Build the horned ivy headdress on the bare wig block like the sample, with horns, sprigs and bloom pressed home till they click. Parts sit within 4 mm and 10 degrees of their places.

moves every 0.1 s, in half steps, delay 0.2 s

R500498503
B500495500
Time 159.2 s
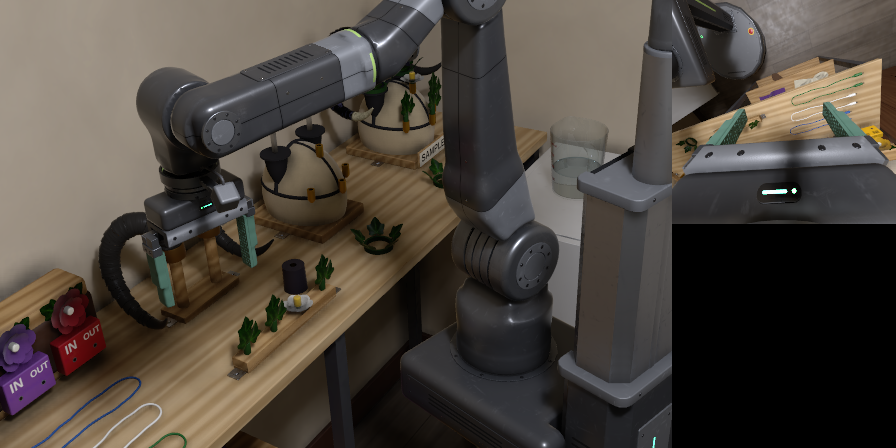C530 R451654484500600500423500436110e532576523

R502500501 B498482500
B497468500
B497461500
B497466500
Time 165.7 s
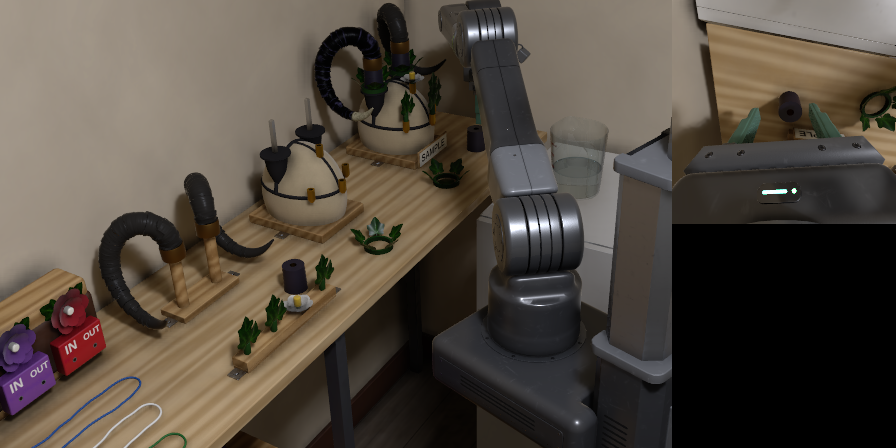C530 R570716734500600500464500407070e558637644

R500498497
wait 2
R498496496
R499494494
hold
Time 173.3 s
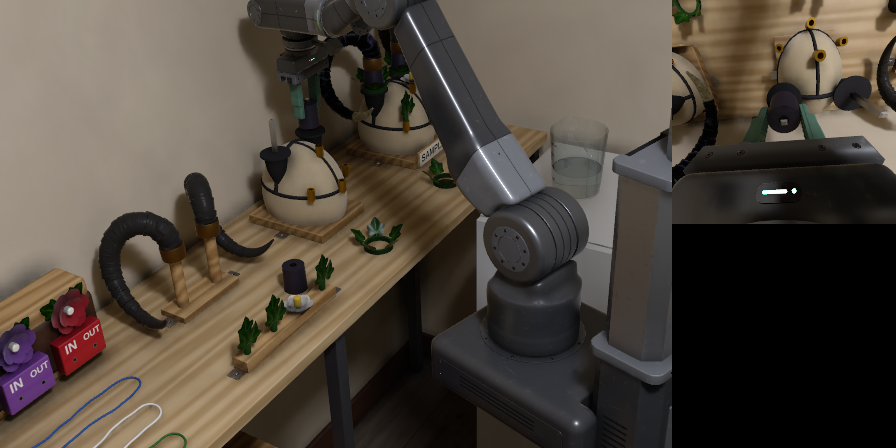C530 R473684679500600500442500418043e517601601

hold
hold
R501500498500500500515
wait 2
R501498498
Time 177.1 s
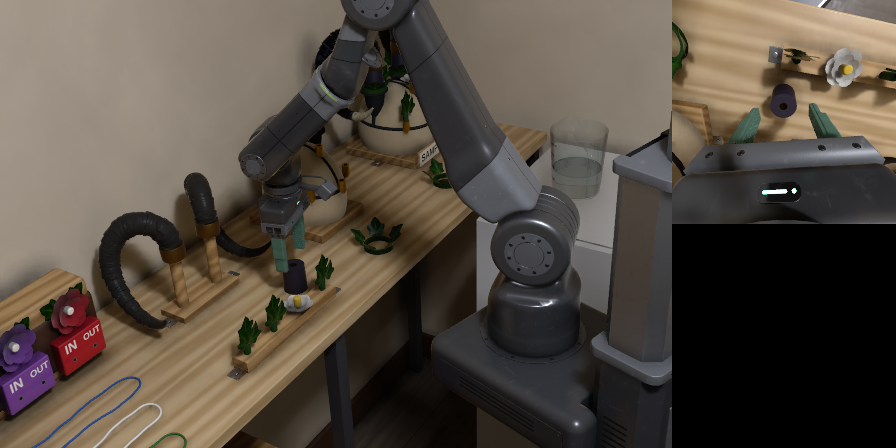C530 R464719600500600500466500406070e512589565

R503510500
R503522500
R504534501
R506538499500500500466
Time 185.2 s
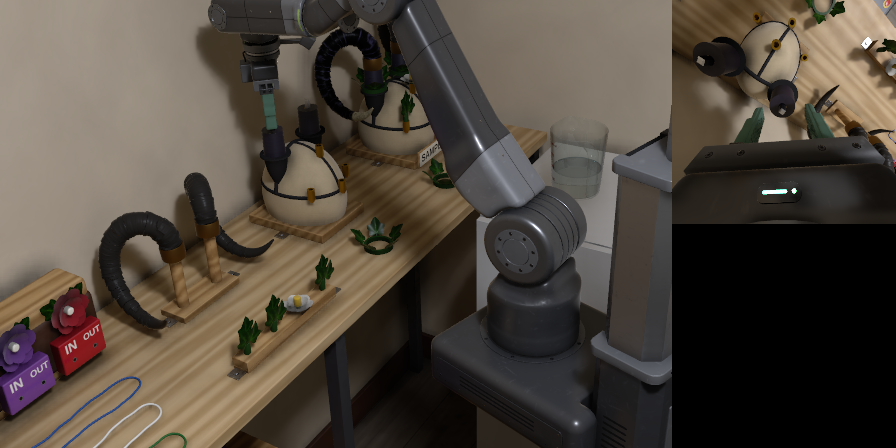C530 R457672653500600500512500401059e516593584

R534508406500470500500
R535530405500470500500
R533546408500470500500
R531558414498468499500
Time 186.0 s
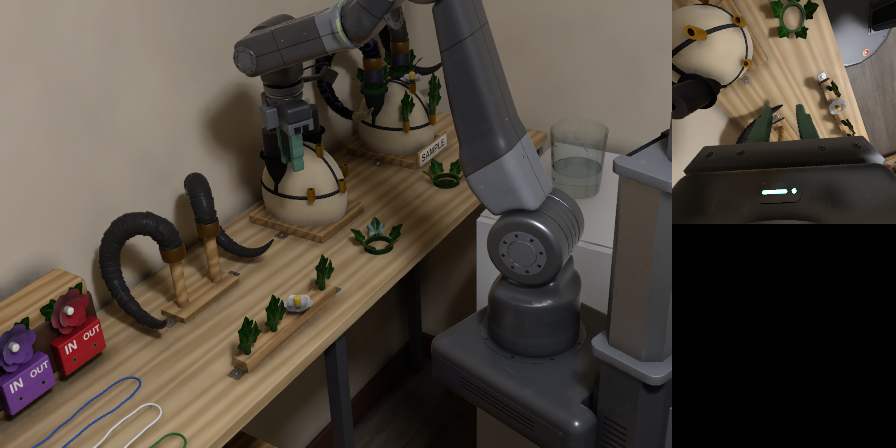C530 R469687616500600500553500415034e530581564

R528566417500468500500
R529566420500470500500
R527560426500474500500
R522544444498480499500
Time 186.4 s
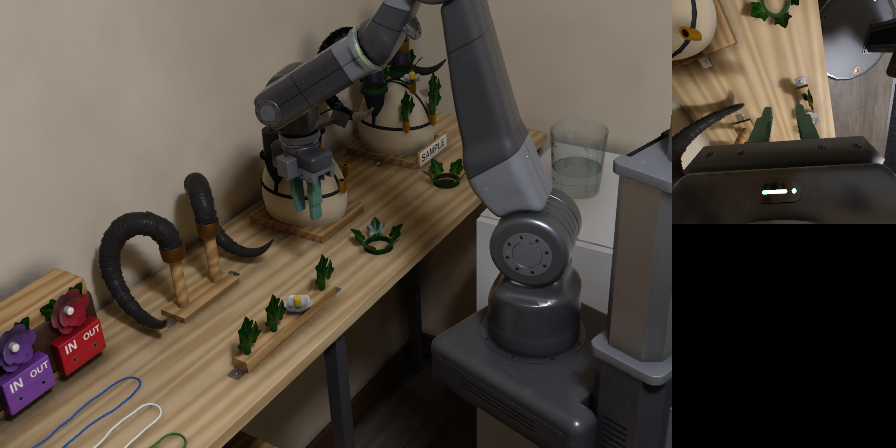C530 R475702598500600501572500430034e530580558

R512526465497486500500
R506512485
hold
R503500500500500500500
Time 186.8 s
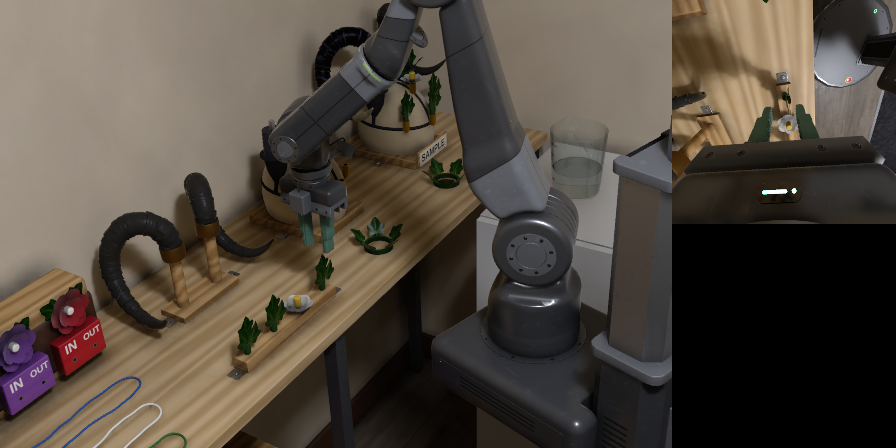C530 R478709589500600500579500439034e529580556

hold
R503498500502500501500
R502502497504502505500
R505506493508504510500
R505514493509504511500
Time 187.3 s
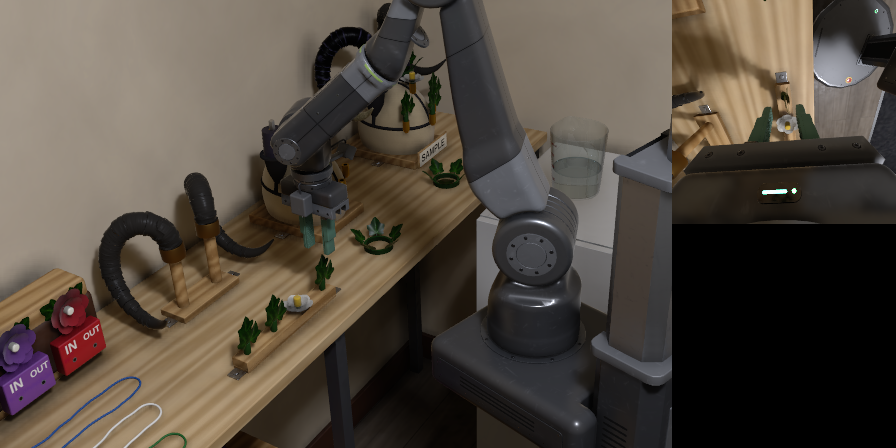C530 R478709589498600501579502438034e530580556

R502526494508504510500
R498544499505502506500
R498556503
R497556505
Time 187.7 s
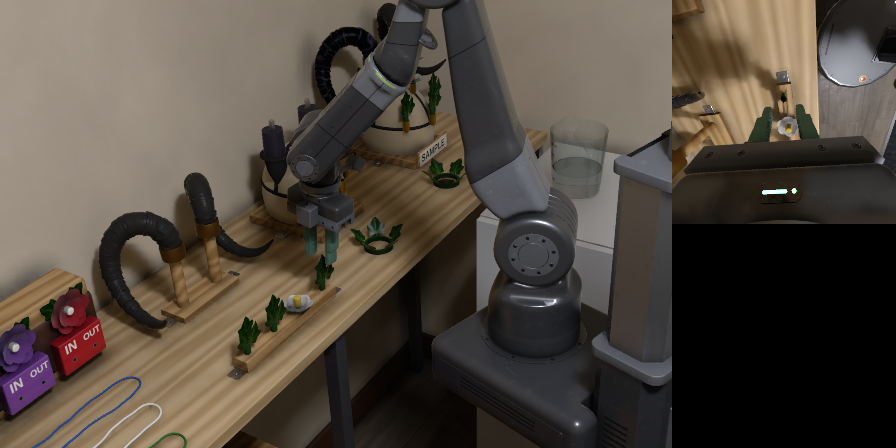C530 R478715588492599507577511437034e527581555

R498548503500500500497
R499534502
R502520501
R502508501499500502497
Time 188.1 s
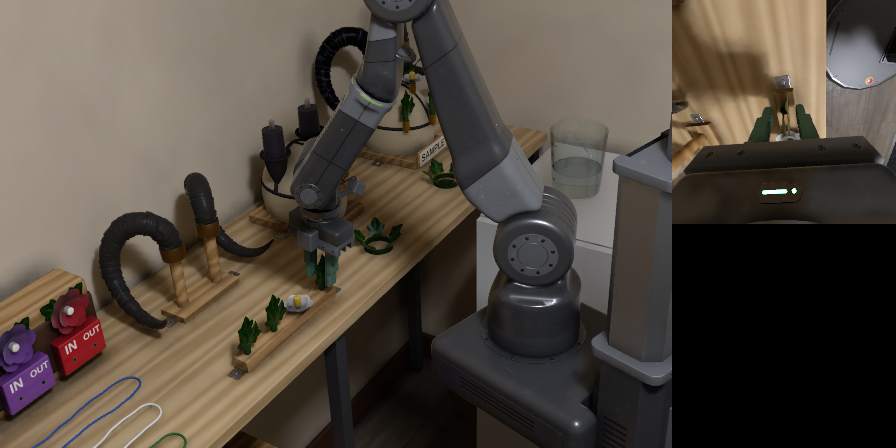C530 R477726588492599507577511437031e516585558

hold
R500498500500500500497
hold
R503498500500500500497
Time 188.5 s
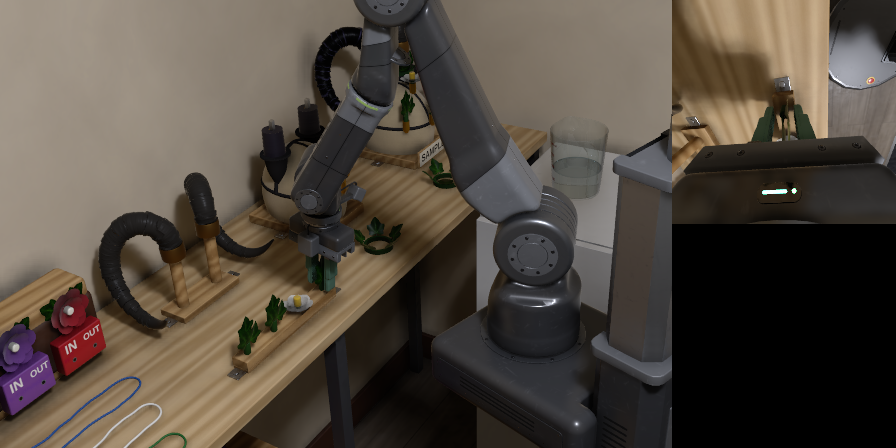C530 R477727589492599507577511437025e515586559

hold
R503500500500500500497
hold
R500498500500500500497
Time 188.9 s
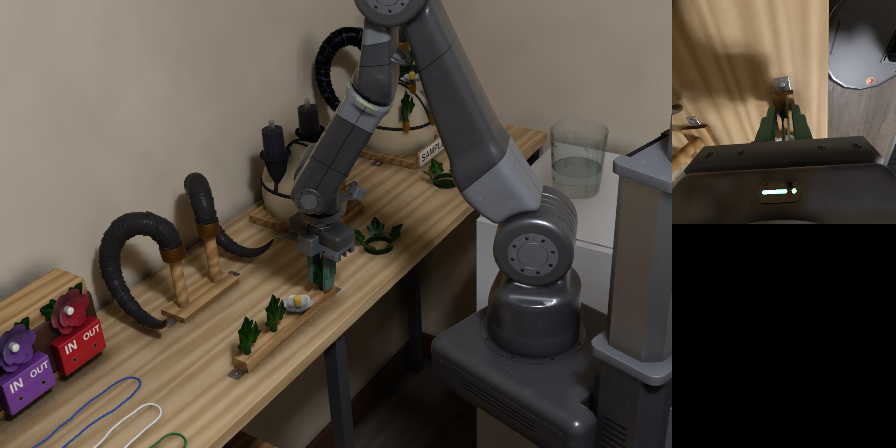C530 R477727589492599507577511437019e515586559

R502498501
R503498500500500500497
R503500500
R502500501500500500497
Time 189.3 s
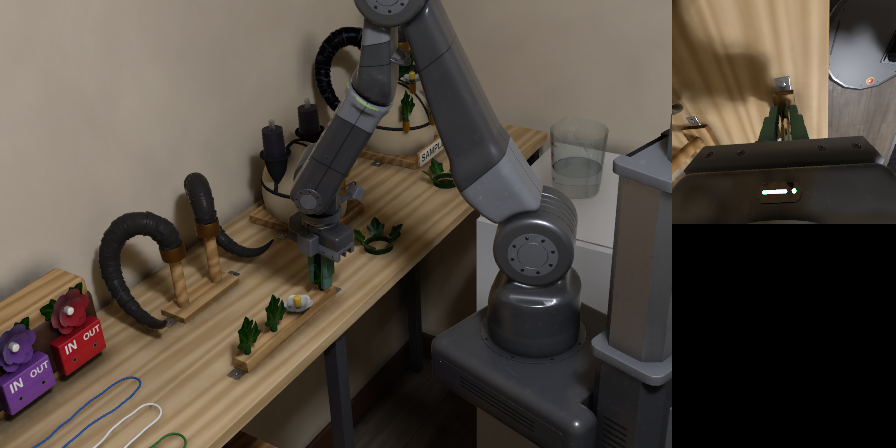C530 R477727589492599507577511437013e515586559

hold
hold
R501500498500500500497
hold
hold
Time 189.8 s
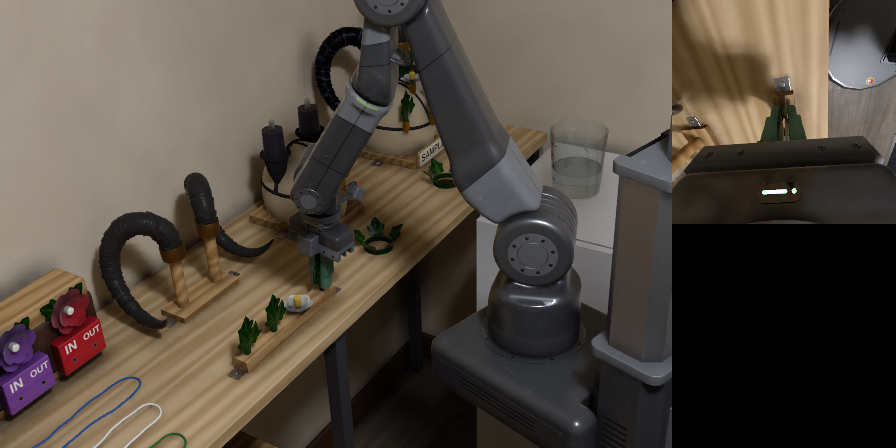C530 R477727589492599507577511437011e515586559

hold
R502494501
R502484501
R503462500
R502440501
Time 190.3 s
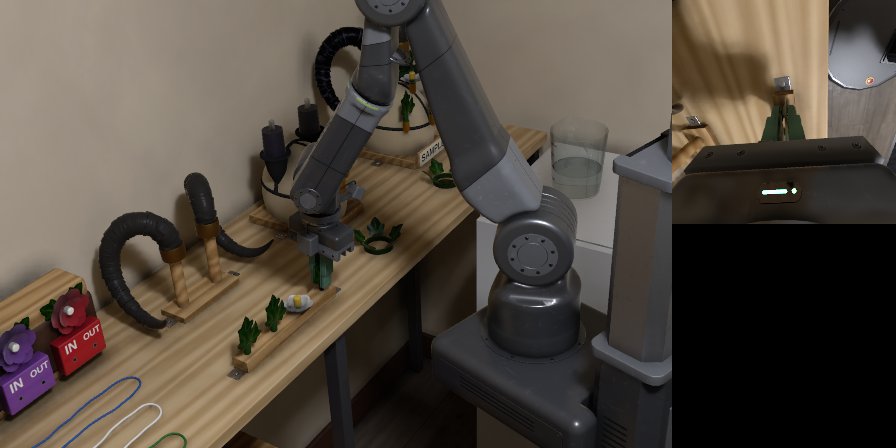C530 R477726589492599507577510437010e515586559

R504424512
R507422529
R510440558
R512460584
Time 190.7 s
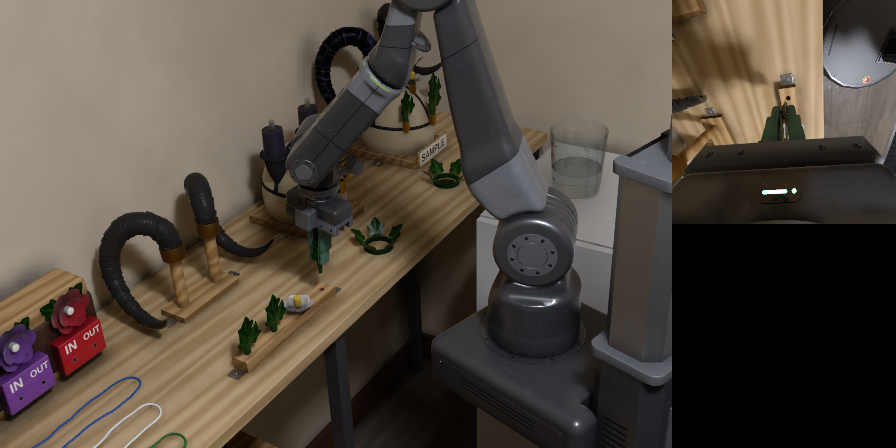C530 R478710592492599507577511437010e530579556

R515472601
R516476606
R516478609
R516478609
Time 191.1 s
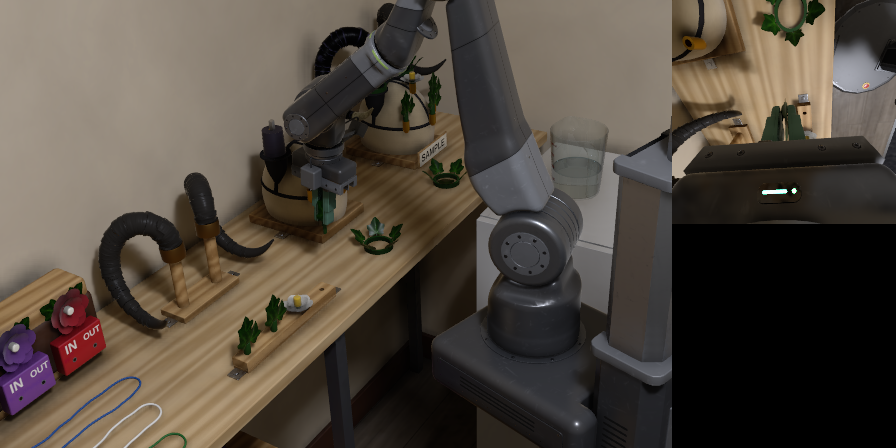C530 R481704609492599506577510437010e533579560

R518478607
R516478606
R516478606
R516478606
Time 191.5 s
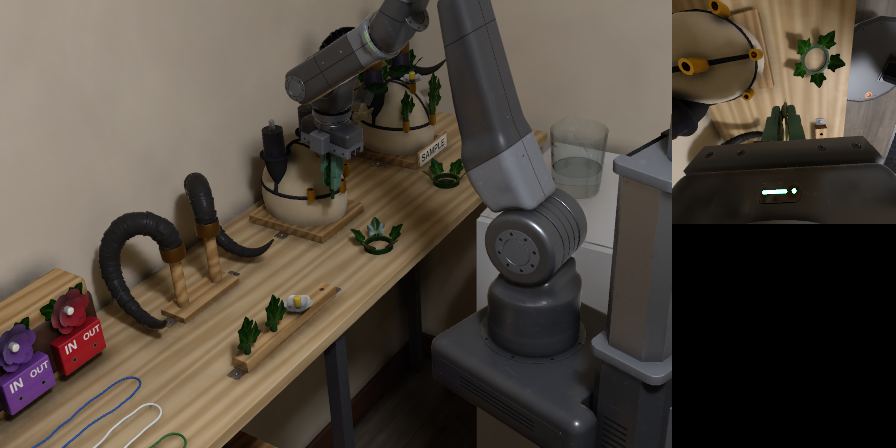C530 R485699633492599506577510437010e532581570

R517478605
R517482602
R514496585502502501500
R511512561
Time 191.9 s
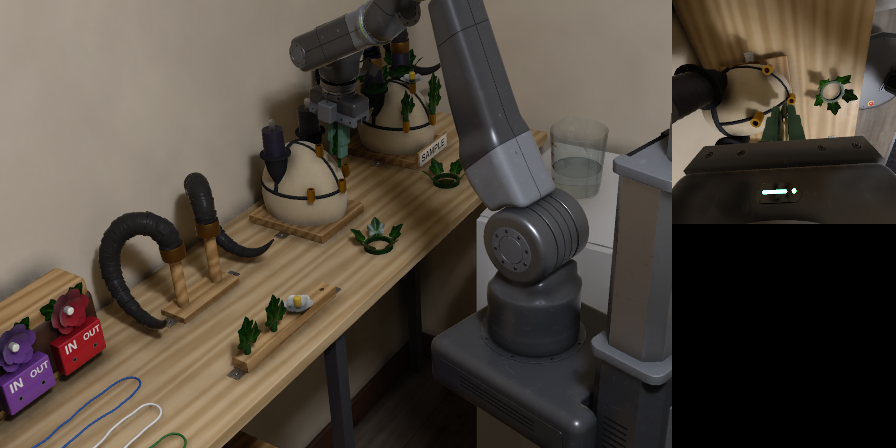C530 R489694659492599506577510437010e530587586

R507522532
R502522511
R500514500
hold
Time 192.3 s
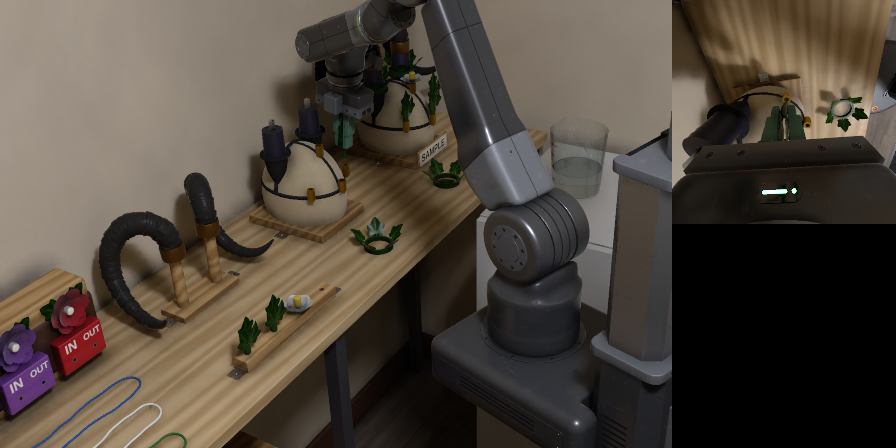C530 R490698668491599506576511436011e528591592

hold
R502498497500500500507
hold
R501498498500500500507
R501500498
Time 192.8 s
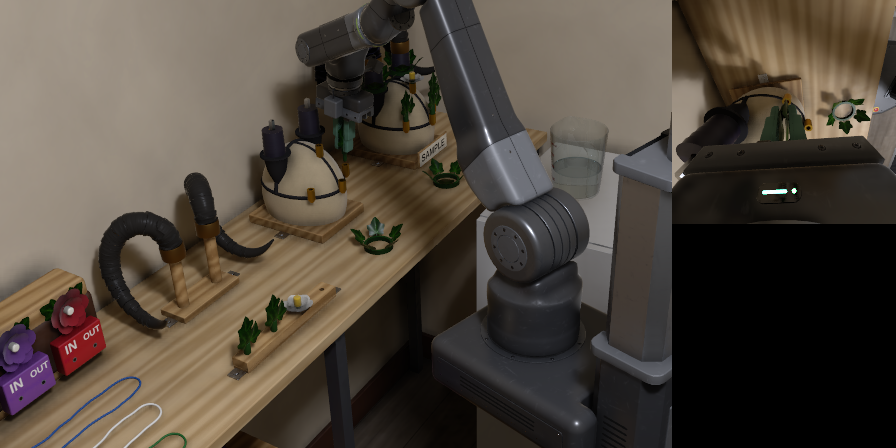C530 R490699668492599507576511436012e528591593

R501502498502500501507
R501506498
R500508497
R500508497
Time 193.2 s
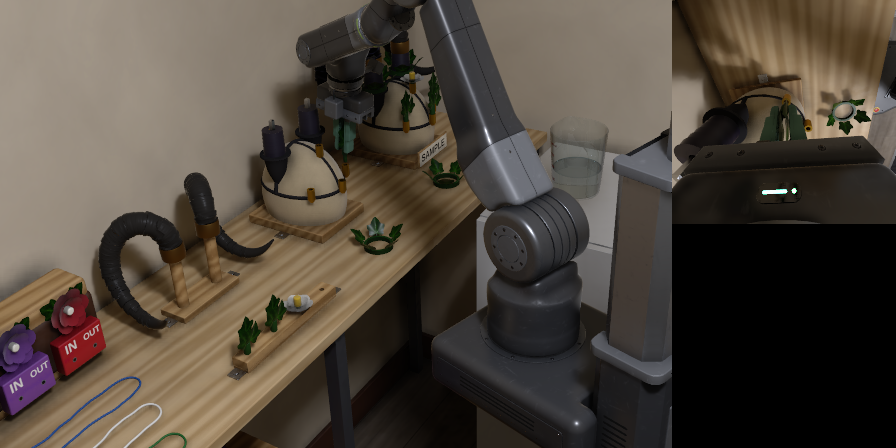C530 R490700668491599507576511436013e528591593

R501508498
R502510497
R502510497
R501508498
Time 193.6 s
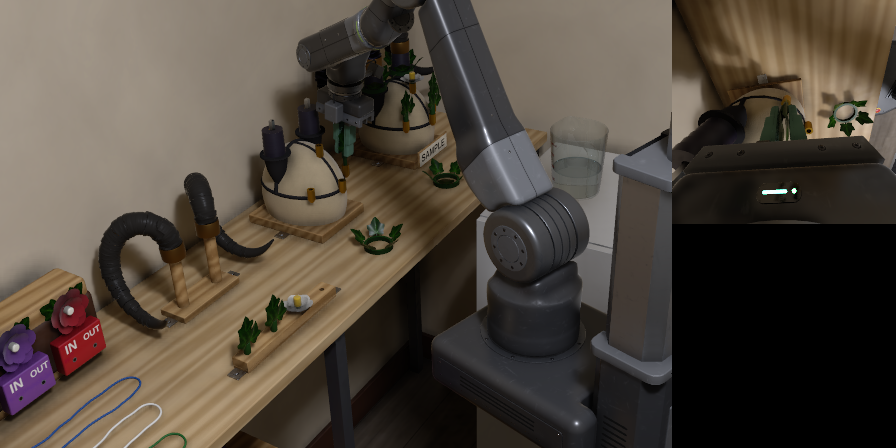C530 R490702668491599507576512436013e527592593

R501510498
R501510498
R501508498
R501508498
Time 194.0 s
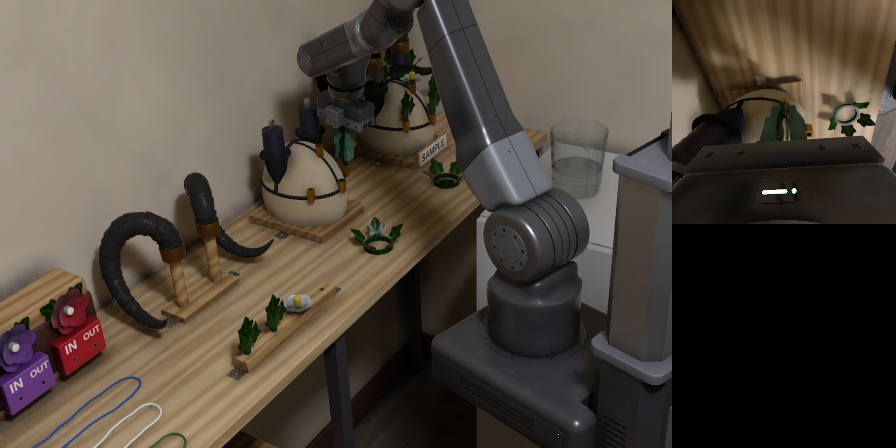C530 R490704668491599507576511436013e527593594

R501508498
R501510498
R501514498
R501498498
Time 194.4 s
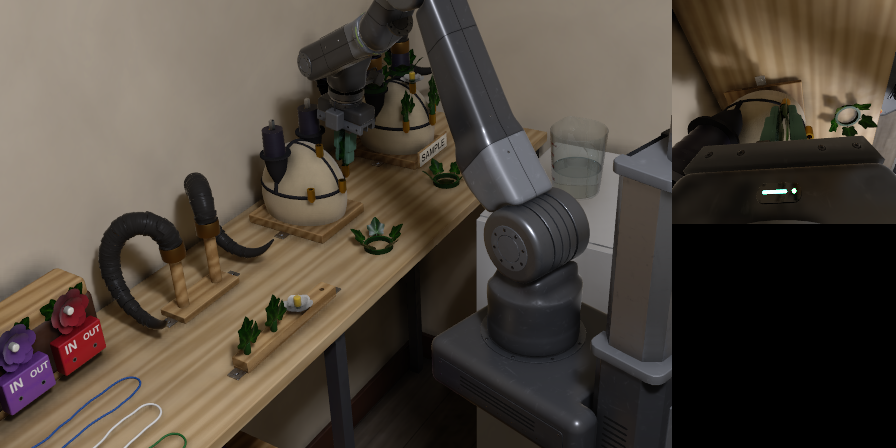C530 R490705668491599508576512436013e526593595

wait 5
R501498498500500500510
R502498497500500500509
hold
hold
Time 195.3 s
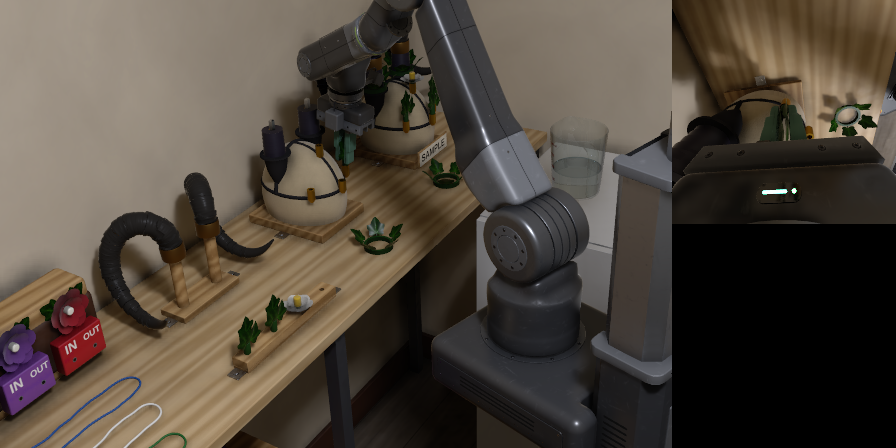C530 R490705668491599508576512436013e526593595

hold
hold
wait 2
R501486498
R502472497
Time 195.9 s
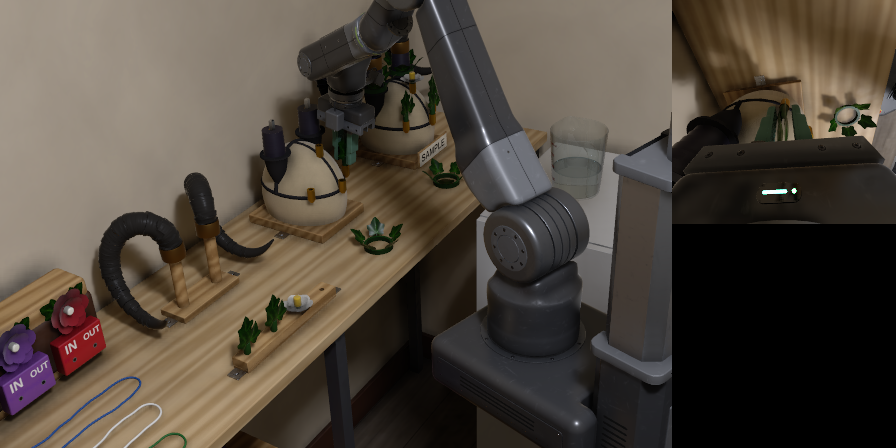C530 R490705668491599507576511436022e526593595

R506450495
R507430493
R507416490
R506416485498500499512
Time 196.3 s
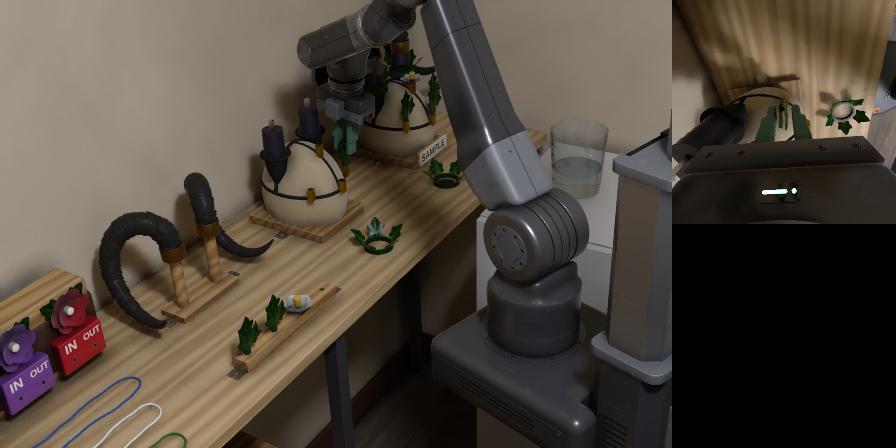C530 R491695667491599507576512436022e530589590

R500436466
R490464444500500497500
R479494422500498497500
R472516407497498498500
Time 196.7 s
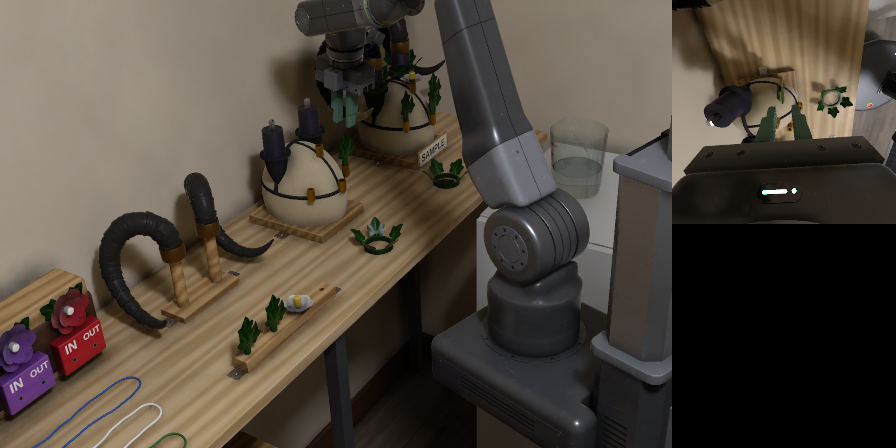C530 R491682662492599507576511436022e534585584

R469526401
R471526399498500499500
R471526399500500497500
R471526399497498498500
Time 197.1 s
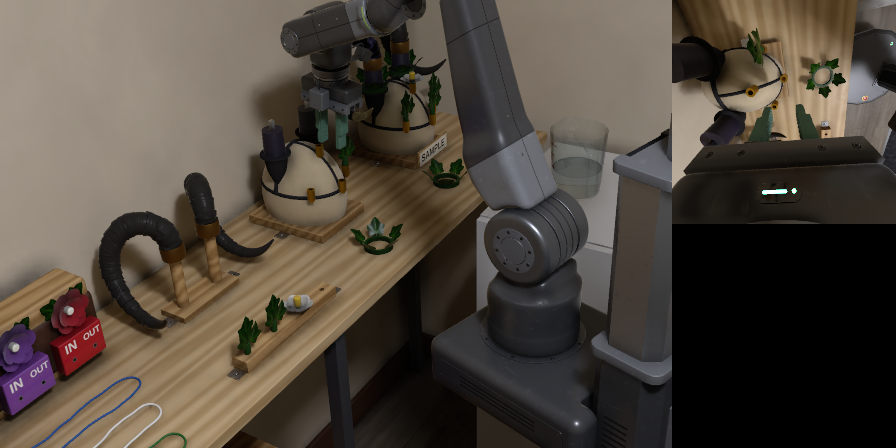C530 R484686639494600506577508437034e534581571

R469526401497498498500
R471526402
R471528402498500499500
R471526402497500498500
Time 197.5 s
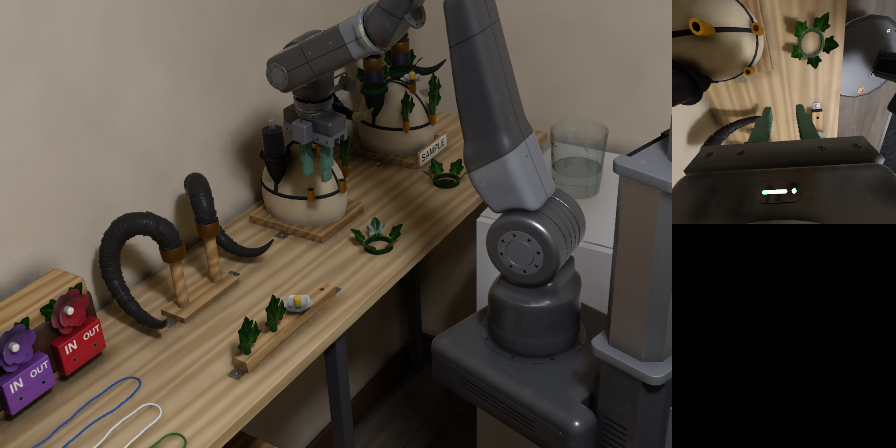C530 R477691621496600504578506437034e534580565

R469526401497498498500
R469526401
R471526402496500499500
R471526402496500499500
